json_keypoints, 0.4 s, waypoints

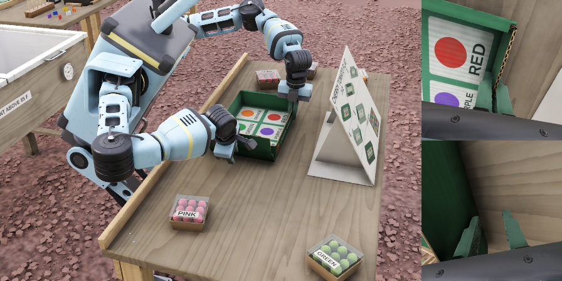R 419 -238 845, 6 51 -86, -10 -85 -51, 33. L 580 53 839, -4 -1 -100, 99 -11 -3, 3. Base. Camera 644 -1392 1636, -21 82 -53, 97 22 -4
{"right": {"points": [411.6, -298.9, 947.8, 421.8, -215.3, 858.3, 416.5, -260.9, 831.0]}, "left": {"points": [584.3, 54.4, 958.5, 591.3, 51.4, 838.2, 568.6, 54.0, 839.0]}, "base": [0.0, 0.0, 0.000]}

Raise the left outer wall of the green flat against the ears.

{"right": {"points": [407.4, -297.2, 980.6, 417.9, -205.8, 896.1, 411.5, -265.1, 859.9]}, "left": {"points": [582.9, 50.2, 943.2, 589.3, 49.3, 823.0, 569.3, 51.3, 823.6]}}
